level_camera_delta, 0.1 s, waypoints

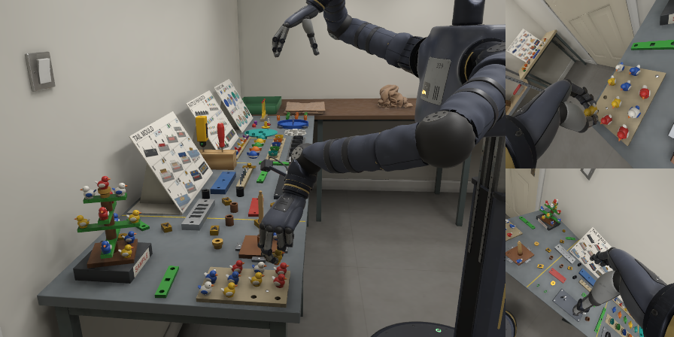R 129 72 1331, 0 100 0, -100 0 -5, 96, tips 15 -12 123, 21 106 124, 4 106 125, -13 107 122, -28 104 102. L 35 477 844, 0 100 0, 63 0 78, 16, tips 15 -31 124, 24 -62 126, 6 -62 125, -10 -41 57, -22 -41 51. Base. Camera 1374, -1 31 95, 100 3 0

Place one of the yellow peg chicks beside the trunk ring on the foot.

R500500501 L500492572500501500485t501488497i499506498m500504499r500498499l500500500 B500500500
